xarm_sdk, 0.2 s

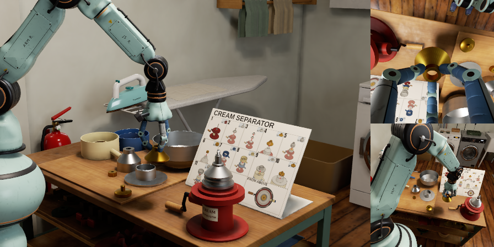R 360 -310 213, 1 1 -100, 34 94 1, 28, tips 0 -22 146, 19 11 146, -19 11 147. Base. Camera -715 -1511 721, 68 68 -26, 71 -71 0
arm.set_servo_cartesian([360.3, -309.6, 212.9, 179.4, 0.2, 160.0])
arm.set_gripper_position(169)
arm.move_thumb(0.0, -22.4, 146.4)
arm.move_index(19.1, 11.4, 145.9)
arm.move_middle(-18.9, 10.6, 146.8)
base.move(0.0, 0.0, 0.0)

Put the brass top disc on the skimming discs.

arm.set_servo_cartesian([365.4, -358.2, 236.1, 179.7, 0.3, 159.9])
arm.set_gripper_position(81)
arm.move_thumb(0.0, -13.1, 142.9)
arm.move_index(7.7, 5.3, 140.8)
arm.move_middle(-5.8, 2.6, 140.4)
